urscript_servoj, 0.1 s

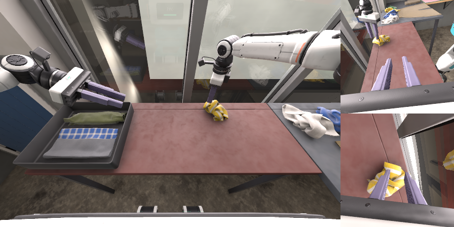R joints 104 24 -120 64 107 -72 -30, 616 -220 877, 11 -5 -99, 90 -42 12, 38. L joints 88 70 -90 97 151 -65 -79, 451 178 1006, 0 -89 -45, -100 0 0, 28. Torso joints 315. Base. Head 0 49. Camera 148 0 1281, 66 0 -75, 0 -100 0
servoj([1.8215, 0.4177, -2.0890, 1.1106, 1.8617, -1.2586, -0.5212]) # right
rq_move(178) # right
servoj([1.5373, 1.2235, -1.5793, 1.6896, 2.6269, -1.1360, -1.3864]) # left
rq_move(199) # left
set_torso([0.315])
set_base([0.000, 0.000, 0.0000])
set_head([-0.0017, 0.8513])

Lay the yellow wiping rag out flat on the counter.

servoj([1.7762, 0.4060, -2.0877, 1.0872, 1.8430, -1.2290, -0.5229]) # right
servoj([1.5373, 1.2241, -1.5792, 1.6907, 2.6265, -1.1352, -1.3860]) # left
set_base([0.000, 0.000, 0.0002])
